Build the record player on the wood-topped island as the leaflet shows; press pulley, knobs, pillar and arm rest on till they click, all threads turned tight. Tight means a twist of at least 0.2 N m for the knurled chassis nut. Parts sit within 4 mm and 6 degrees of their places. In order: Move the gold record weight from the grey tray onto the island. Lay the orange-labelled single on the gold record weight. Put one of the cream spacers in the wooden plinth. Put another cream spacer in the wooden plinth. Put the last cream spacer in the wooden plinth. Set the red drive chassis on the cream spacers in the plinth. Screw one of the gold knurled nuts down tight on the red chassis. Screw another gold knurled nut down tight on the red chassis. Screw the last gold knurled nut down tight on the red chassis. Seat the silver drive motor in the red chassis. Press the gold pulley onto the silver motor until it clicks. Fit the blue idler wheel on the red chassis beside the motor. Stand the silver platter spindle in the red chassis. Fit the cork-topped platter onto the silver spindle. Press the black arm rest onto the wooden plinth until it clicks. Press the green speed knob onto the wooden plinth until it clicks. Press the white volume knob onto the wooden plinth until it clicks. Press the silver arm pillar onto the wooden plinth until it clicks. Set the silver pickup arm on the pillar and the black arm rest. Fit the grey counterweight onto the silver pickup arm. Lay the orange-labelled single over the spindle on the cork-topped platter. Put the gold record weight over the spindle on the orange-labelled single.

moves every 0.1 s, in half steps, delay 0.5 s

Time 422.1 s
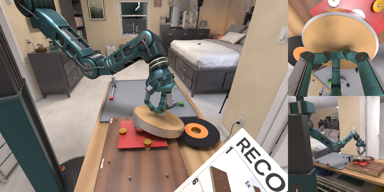C528 R513577365499600499444501583000t500492646i506504647m496502644e448546403

R499464498
Rt500496504m493504506
Rt500500501i499500501m498501502
Rt500503500i497498500m502499501
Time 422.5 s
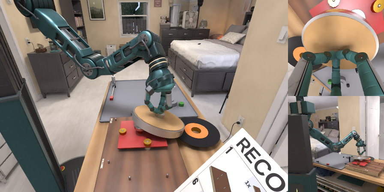C528 R513577364499600499444501583000t500493647i506504648m496502645e448546403

Rt500504500
Ri496498500m503498500
Rt500504500i497498500m504498500
R502500499t500504500m504498500
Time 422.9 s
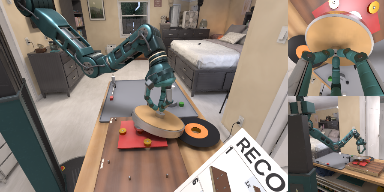C528 R513572364499600499444501583009t500487652i510506652m489507652e449545402

Rt500505500i497498500m505497500
Rt500503499i495497498m504498498
Rt500505497i492496496m506496496
Rt500506497m507496496
